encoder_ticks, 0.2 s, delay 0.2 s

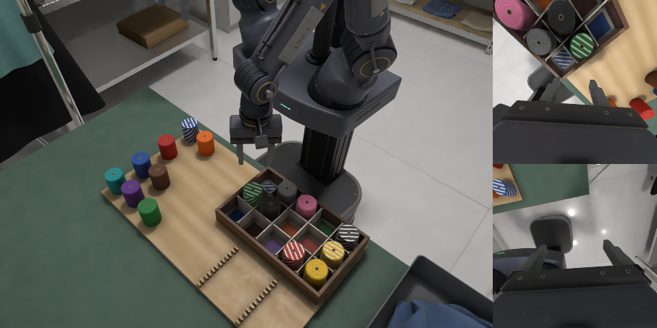R joints -10 -13 -13 121 -24 73 5, 281 -301 261, 0 0 -100, 0 -100 0, 110. L joints -31 31 -29 116 -8 39 61, 403 176 110, 0 0 -100, 76 -65 0, 57. Torso joints 502. Base. Camera 806 611 780, -43 -49 -76, -75 66 -1
1933,1897,1904,3424,1774,2877,2107,110,1694,2398,1712,3363,1953,2490,2742,57,502,0,0,2048

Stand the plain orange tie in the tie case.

1933,1897,1904,3424,1774,2876,2106,110,1582,2499,1756,3280,2001,2524,2870,57,502,0,0,2048
